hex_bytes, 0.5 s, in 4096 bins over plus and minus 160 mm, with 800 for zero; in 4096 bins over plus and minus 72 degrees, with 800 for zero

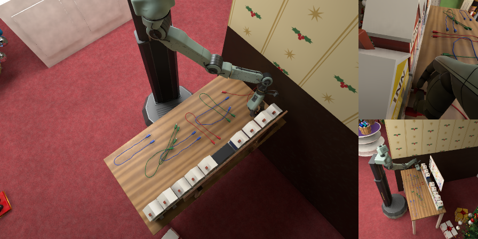R 490 1455 633, 40 88 -27, -84 24 -48, 0, tips 17 42 129, 25 68 131, 8 54 76, -13 51 67. Base. Camera 1485, -4 92 38, 100 4 0

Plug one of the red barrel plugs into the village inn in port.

8847E3837800800800FFF800800800800800800800800800800800800800800800
